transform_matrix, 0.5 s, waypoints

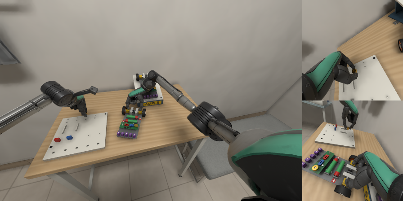R 582 -149 901, -29 17 -94, 51 86 0, 37, tips 16 11 124, 15 82 125, 6 43 75, -10 40 66, -21 39 59. L 602 102 943, 1 -1 -100, -100 0 -1, 6, tips 15 -31 124, 16 -59 125, 7 -44 68, -10 -41 60, -22 -40 54. Base. Head -24 34. Camera 117 -35 1346, 70 -34 -63, -41 -91 4
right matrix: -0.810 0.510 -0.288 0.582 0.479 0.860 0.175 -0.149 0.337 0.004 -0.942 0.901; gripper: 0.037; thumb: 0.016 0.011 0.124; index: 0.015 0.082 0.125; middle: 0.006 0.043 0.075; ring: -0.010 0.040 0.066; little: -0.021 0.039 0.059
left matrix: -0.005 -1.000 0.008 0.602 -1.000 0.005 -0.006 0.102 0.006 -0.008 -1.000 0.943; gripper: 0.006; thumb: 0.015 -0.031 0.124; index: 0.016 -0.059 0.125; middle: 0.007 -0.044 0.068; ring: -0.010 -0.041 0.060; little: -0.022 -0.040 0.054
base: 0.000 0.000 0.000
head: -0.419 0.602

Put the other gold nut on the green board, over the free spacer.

right matrix: -0.810 0.511 -0.287 0.581 0.479 0.859 0.180 -0.150 0.339 0.009 -0.941 0.892; gripper: 0.036; thumb: 0.012 0.012 0.125; index: 0.015 0.082 0.126; ring: -0.010 0.041 0.066
left matrix: 0.154 -0.988 0.005 0.538 -0.988 -0.154 -0.001 -0.003 0.002 -0.005 -1.000 0.942; gripper: 0.000; thumb: 0.016 -0.041 0.121; index: 0.017 -0.049 0.123; middle: 0.007 -0.044 0.064; ring: -0.010 -0.043 0.057; little: -0.021 -0.041 0.052
head: -0.417 0.601
